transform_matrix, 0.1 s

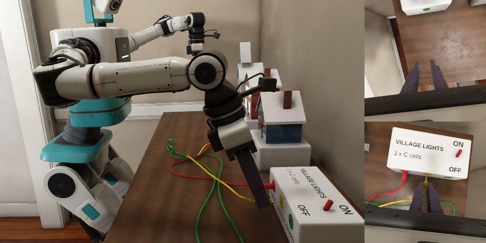R 524 -616 54, 36 -1 -93, -1 -100 0, 11. L 417 179 151, 0 0 -100, 0 -100 0, 28. Base. Camera 414 -1113 352, -6 96 -28, 100 4 -5
right matrix: 0.934 -0.014 0.357 0.524 -0.012 -1.000 -0.009 -0.616 0.357 0.004 -0.934 0.054; gripper: 0.011
left matrix: 1.000 0.002 -0.002 0.417 0.002 -1.000 -0.002 0.179 -0.002 0.002 -1.000 0.151; gripper: 0.028
base: 0.000 0.000 0.000

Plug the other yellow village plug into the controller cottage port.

right matrix: 0.934 -0.015 0.358 0.530 -0.012 -1.000 -0.010 -0.616 0.358 0.005 -0.934 0.054; gripper: 0.000
